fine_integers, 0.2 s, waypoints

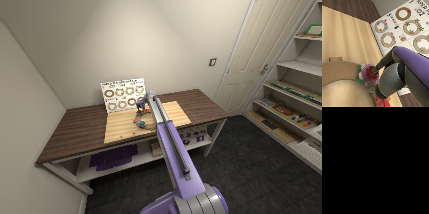R 811 18 87, 1 1 -100, 77 64 1, 10, tips 15 28 122, 15 69 123, 6 36 87, -9 31 78, -18 32 70. Base. Camera 34 138 736, 72 -30 -62, -38 -92 0
81088,1839,8664,13327,28415,180,1009,1456,2760,12194,1480,6891,12288,634,3648,8657,-861,3115,7790,-1838,3248,6970,0,0,0

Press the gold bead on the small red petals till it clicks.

80883,1739,7657,13336,28473,36,979,1472,2819,12199,1433,6744,12276,633,3675,8664,-881,3112,7692,-1810,3270,7017,-12,-17,-1
